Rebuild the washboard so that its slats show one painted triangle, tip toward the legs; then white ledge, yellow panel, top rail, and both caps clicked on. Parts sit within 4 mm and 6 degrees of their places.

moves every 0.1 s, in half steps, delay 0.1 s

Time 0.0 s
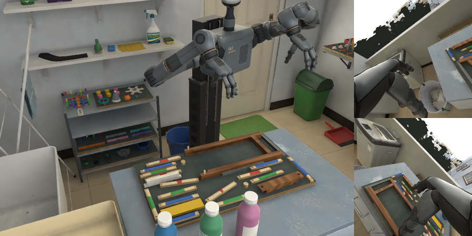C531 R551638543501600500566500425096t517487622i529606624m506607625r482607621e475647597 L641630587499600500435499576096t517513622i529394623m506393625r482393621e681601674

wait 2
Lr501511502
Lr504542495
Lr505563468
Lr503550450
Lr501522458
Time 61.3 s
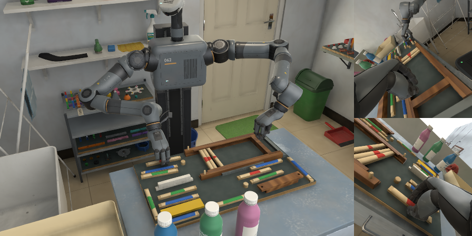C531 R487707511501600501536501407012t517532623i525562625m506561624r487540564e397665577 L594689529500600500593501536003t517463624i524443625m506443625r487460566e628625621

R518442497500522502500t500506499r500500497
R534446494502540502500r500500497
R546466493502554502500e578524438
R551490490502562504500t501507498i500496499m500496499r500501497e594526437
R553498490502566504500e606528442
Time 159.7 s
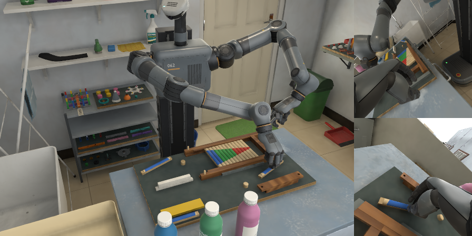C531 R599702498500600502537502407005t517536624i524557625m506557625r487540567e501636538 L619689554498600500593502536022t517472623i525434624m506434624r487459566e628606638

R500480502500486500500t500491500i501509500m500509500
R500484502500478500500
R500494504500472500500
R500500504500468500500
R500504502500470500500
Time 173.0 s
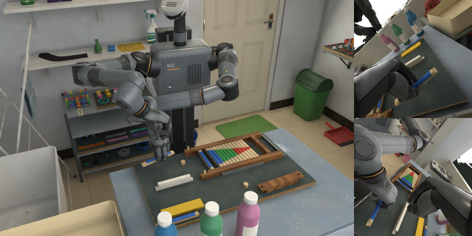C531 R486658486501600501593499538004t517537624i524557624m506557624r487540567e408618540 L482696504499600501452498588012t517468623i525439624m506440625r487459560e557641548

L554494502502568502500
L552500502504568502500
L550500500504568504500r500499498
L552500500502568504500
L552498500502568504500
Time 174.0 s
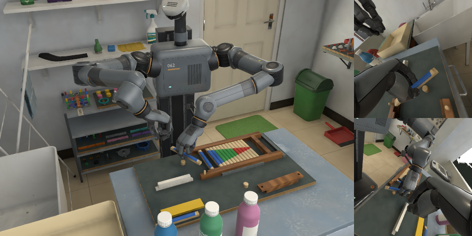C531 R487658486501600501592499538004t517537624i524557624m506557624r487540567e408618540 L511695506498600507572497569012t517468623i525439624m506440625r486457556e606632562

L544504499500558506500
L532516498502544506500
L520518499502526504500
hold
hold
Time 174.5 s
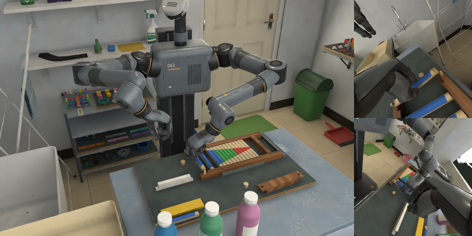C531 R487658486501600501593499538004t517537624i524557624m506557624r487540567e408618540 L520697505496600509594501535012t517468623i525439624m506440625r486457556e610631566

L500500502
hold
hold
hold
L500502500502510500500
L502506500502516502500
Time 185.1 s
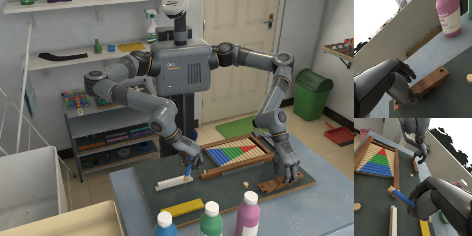C531 R515684476498600505598503480012t517532623i525561624m506561624r487542557e421625530 L601699474499600500461499592040t516481623i526425624m506425625r487459566e622629580

R525506604506436498500e512510493
R522528589506446498500e516522493
R517548569506460500500
R509560539504478500500
R503556512
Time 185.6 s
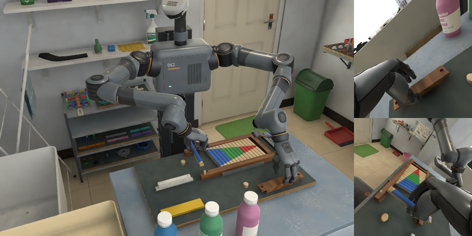C531 R521690505497600508593500537012t517532623i525561624m506561624r487542557e423630529 L601699474499600500461499592040t516481623i526425624m506425625r487459566e622629580

R500534502
hold
hold
hold
hold
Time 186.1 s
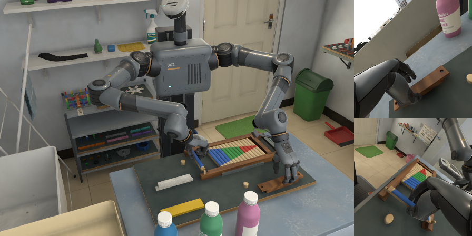C531 R522697506497600508592499540012t517532623i525561624m506561624r487542557e424634529 L601699474499600500461499592040t516481623i526425624m506425625r487459566e622629580

hold
R500510498
R500518498
R502518498498500500500
R504516496
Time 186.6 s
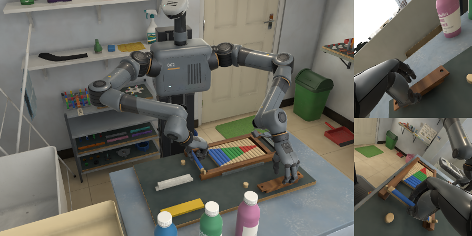C531 R522700506497600508592500540012t517532623i525561624m506561624r487542557e424635529 L601699474499600500461499592040t516481623i526425624m506425625r487459566e622629580

R502516498496500498500
R498518500492500497500
R498518502490500495500
R498516504490500495500
Rt499506498r500501499
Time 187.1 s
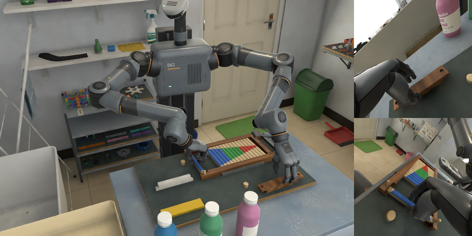C531 R522704506500600502592500540012t517532623i525561624m506561624r487542557e423637529 L601699474499600500461499592040t516481623i526425624m506425625r487459566e622629580

R500502502498500498500
R500502502498500500500
hold
hold
R523502510502500500500t500504499i500498500m500498499e514496493
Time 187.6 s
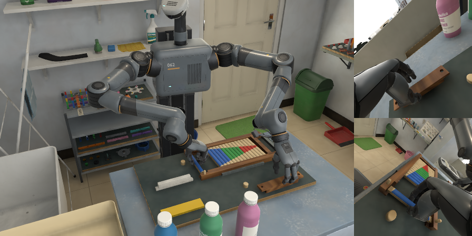C531 R522705506500600499592500540012t517532623i525561624m506561624r486543556e422637530 L601699474499600500461499592040t516481623i526425624m506425625r487459566e622629580

R546500521502502500500t500501500i500499500m500499500
R554500522t500501500i500501500m500500501
R550496521t500501500i500500499m500499500
R529476512m500499500
R506454500500506498500m500499499
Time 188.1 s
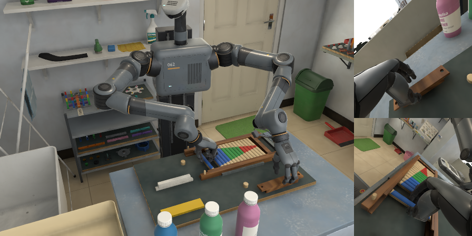C531 R533704511500600500592500539014t516530623i525561624m506561625r486543556e429637527 L601699474499600501461499592040t516481623i526425624m506425625r487459566e622628580

R481448481500526498500i500500501m500501500r500499502
R464456466500546500500i500501501m500502500r500499505e451462519
R455474455500558500500t501500500i500501501r500499505e448460524
R450492451502564498500t500499500r500499505
R450500451502566498500i500501500r500499505
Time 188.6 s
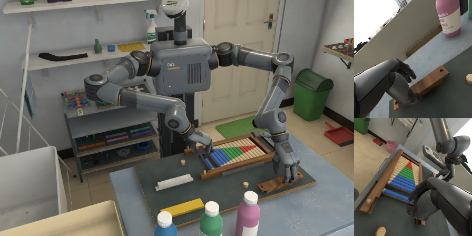C531 R525694503500600500600500503013t517532623i525562625m506562625r487542561e421629530 L601699474499600500461499592040t516481623i526425624m506425625r487459566e622628580

R451500453500566500500r500499505
R451502453500566502500
R453500453500566500500
R453502453500566500500
R450502451500568500500
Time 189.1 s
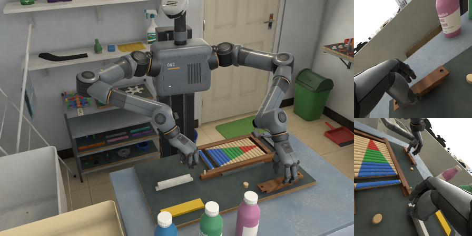C531 R512694489501600501583500443015t516531623i525563624m506562625r487540567e410628537 L601699474499600500461499592040t516481623i526425624m506425625r487459566e622628580

R450502451500568502500
R455504453500562502500e502508498
R465512464500548500500
R476518478500532500500
R487516489500518502500
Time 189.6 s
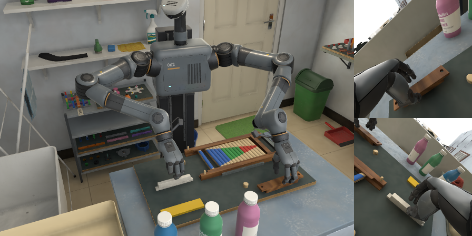C531 R501696478501600502544501410015t516531623i525563624m506562625r487540567e408631539 L601699474499600500461499592040t516481623i526425624m506425625r487459566e622629580

hold
hold
hold
hold
R500512500t500496500i500504500m500504500
R500524500
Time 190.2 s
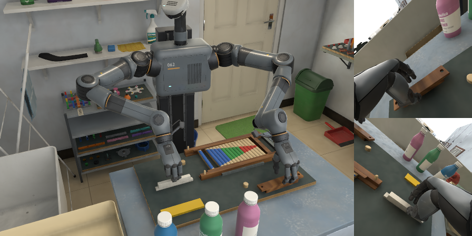C531 R500698477500600502537502407015t516531623i525563624m506562625r487540567e409633538 L601699474499600500461499592040t516481623i526425624m506425625r487459566e622628580

R500526502
R500522502
R500514500
hold
hold
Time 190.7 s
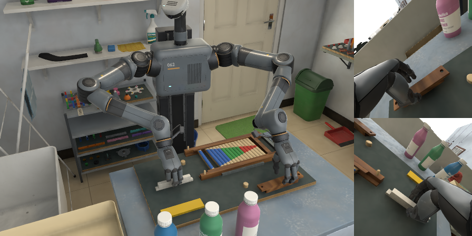C531 R500703477500600502537502407022t516527623i525566625m506566625r487540567e410636538 L601699474499600500461499592040t516481623i526425624m506425625r487459566e622629580

hold
Rt500504500i500496500m500495500
hold
Ri500495500m500495500
Rt500503500i500495500m500495500
Rt500503501i500495500m500495500
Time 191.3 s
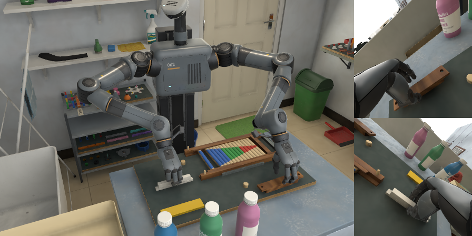C531 R500703477500600502537502407014t516531623i525562625m506561625r487540567e410636538 L601699474499600500461499592040t516481623i526425624m506425625r487459566e622629580

Rt500501501i500495500m500499500
Rt501501499i500499499m500498499
Rt501506498i500498499m500497498r500500499
Rt501511496i500496498m500495497r500500497
Rt501512497m500495498
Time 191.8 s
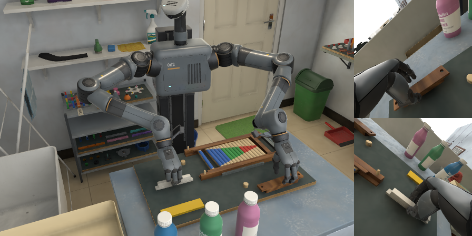C531 R500703477500600502537502407011t517531623i525559624m506559625r487540566e410636538 L601699474499600500461499592040t516481623i526425624m506425625r487459566e622629580

Ri500494498m500495498r500500497
Rr500500497
R500486500m500494498r500500497
R500462500r500500497
R507446508500488500500
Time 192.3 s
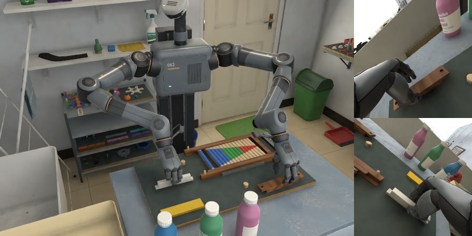C531 R500701477500600502537502407009t517533623i525559624m506558625r487541561e410635538 L601699474499600501461499592040t516481623i526425624m506425625r487459566e622629580

R516444523502466500500r500501497
R524454534502450500500e490460507 Le502500500
R529478538504440500500
R533494540504434500500r500501499
R533500540504434500500
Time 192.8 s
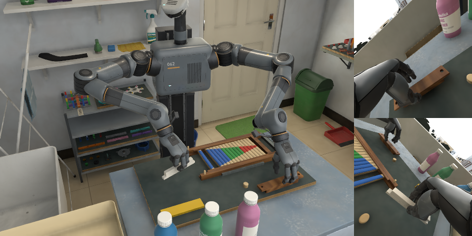C531 R505691485499600503571503429009t517532623i525559624m506558625r487542558e408627539 L601699474499600500461499592040t516481623i526425624m506425625r487459566e622628580

R533498540504432500500
R533498542506432498500
R533498544506434498500
R533500542506434498500
R535500542506432498500
